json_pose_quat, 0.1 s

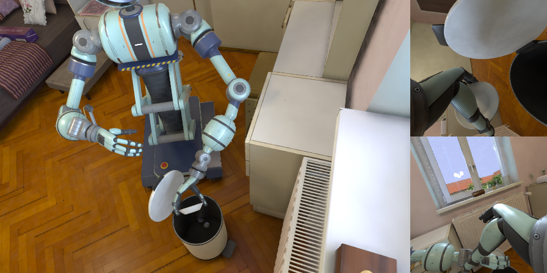R 529 -14 851, -18 85 -49, 88 37 30, 96, tips 15 -12 123, 21 106 124, 4 106 125, -13 107 122. L 686 121 530, 78 12 -61, -16 99 0, 96, tips 15 15 122, 21 -105 124, 4 -105 125, -12 -101 122. Camera 1115 298 1600, -59 -7 -80, 7 99 -14
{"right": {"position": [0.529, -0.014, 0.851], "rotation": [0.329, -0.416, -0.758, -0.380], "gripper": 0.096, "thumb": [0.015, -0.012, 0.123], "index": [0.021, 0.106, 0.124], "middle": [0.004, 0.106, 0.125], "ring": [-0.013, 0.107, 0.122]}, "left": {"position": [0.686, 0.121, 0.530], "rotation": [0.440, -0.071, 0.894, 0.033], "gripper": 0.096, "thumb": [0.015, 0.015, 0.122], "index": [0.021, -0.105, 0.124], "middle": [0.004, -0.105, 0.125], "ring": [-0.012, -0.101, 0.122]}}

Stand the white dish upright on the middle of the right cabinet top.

{"right": {"rotation": [0.328, -0.416, -0.758, -0.380]}, "left": {"position": [0.684, 0.118, 0.587], "rotation": [0.403, -0.140, 0.904, 0.019], "gripper": 0.090, "thumb": [0.014, 0.011, 0.122], "index": [0.020, -0.102, 0.125], "middle": [0.005, -0.101, 0.125], "ring": [-0.012, -0.099, 0.122]}}
